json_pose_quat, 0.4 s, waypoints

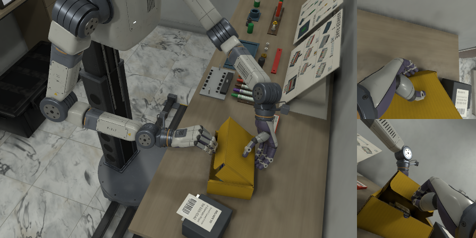R 481 -145 123, 79 29 -55, 51 18 84, 0, tips 14 42 124, 21 49 125, 4 49 125, -12 51 121, -27 53 109. L 616 -118 102, -22 -83 -52, -70 -24 68, 60, tips 15 -9 125, 21 -84 125, 4 -85 125, -13 -84 121, -28 -86 109. Base. Camera 720 -780 986, -34 58 -74, 86 51 0
{"right": {"position": [0.481, -0.145, 0.123], "rotation": [0.273, 0.506, 0.719, 0.390], "gripper": 0.000, "thumb": [0.014, 0.042, 0.124], "index": [0.021, 0.049, 0.125], "middle": [0.004, 0.049, 0.125], "ring": [-0.012, 0.051, 0.121], "little": [-0.027, 0.053, 0.109]}, "left": {"position": [0.616, -0.118, 0.102], "rotation": [0.480, 0.782, -0.385, 0.097], "gripper": 0.060, "thumb": [0.015, -0.009, 0.125], "index": [0.021, -0.084, 0.125], "middle": [0.004, -0.085, 0.125], "ring": [-0.013, -0.084, 0.121], "little": [-0.028, -0.086, 0.109]}, "base": [0.000, 0.000, 0.000]}

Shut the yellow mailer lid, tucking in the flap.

{"right": {"position": [0.484, -0.144, 0.113], "rotation": [0.251, 0.517, 0.737, 0.357], "thumb": [0.017, 0.053, 0.120], "index": [0.020, 0.043, 0.123], "middle": [0.004, 0.048, 0.124]}, "left": {"position": [0.609, -0.121, 0.098], "rotation": [0.429, 0.787, -0.420, 0.144], "gripper": 0.058, "thumb": [0.013, -0.011, 0.124], "middle": [0.004, -0.084, 0.125], "ring": [-0.013, -0.081, 0.121], "little": [-0.029, -0.086, 0.109]}}
